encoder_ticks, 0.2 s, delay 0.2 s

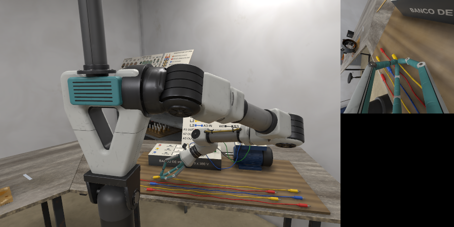R joints 54 53 -86 114 100 -37 125, 433 -10 938, -5 77 -63, 4 -63 -78, 0, tips 0 -4 201, 6 4 202, -6 4 202. Torso joints 523. Base. Camera -462 -307 1461, 94 26 -21, 26 -97 -3
2667,2656,1065,3346,3189,1628,3474,0,0,-4,201,6,4,202,-6,4,202,523,0,0,2048

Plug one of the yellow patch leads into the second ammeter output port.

2701,2685,1084,3403,3185,1601,3531,40,0,21,189,-25,-15,184,25,-14,185,523,0,0,2048
